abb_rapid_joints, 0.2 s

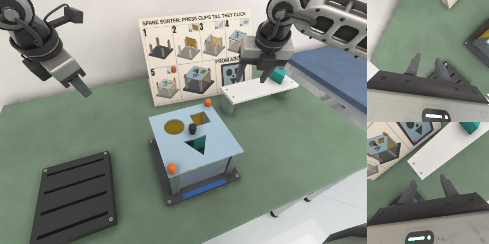R joints 80 61 -72 104 -107 91 59, 492 -315 175, 28 -9 -96, -32 -95 -1, 60. L joints 105 39 -100 99 -94 75 5, 520 142 206, 34 -6 -94, -79 -55 -25, 38. Torso joints 393. Base. Head -14 48. Camera 117 -19 465, 65 -16 -74, -24 -97 0
T_ROB_R: MoveAbsJ [79.6,60.8,-71.5,104.0,-107.3,91.3,59.2], vmax, fine, tool0;
T_ROB_R: g_MoveTo 59.9;
T_ROB_L: MoveAbsJ [105.1,38.6,-99.7,99.2,-93.9,75.2,4.9], vmax, fine, tool0;
T_ROB_L: g_MoveTo 37.9;
Set_torso [393.4];
Set_base [0.0,0.0,0.0];
Set_head [-14.0,47.9];

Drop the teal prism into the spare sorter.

T_ROB_R: MoveAbsJ [79.6,61.0,-71.2,94.2,-108.8,90.6,56.3], vmax, fine, tool0;
T_ROB_L: MoveAbsJ [105.1,38.6,-99.7,99.2,-93.9,75.2,4.8], vmax, fine, tool0;
Set_base [-0.3,0.0,0.0];
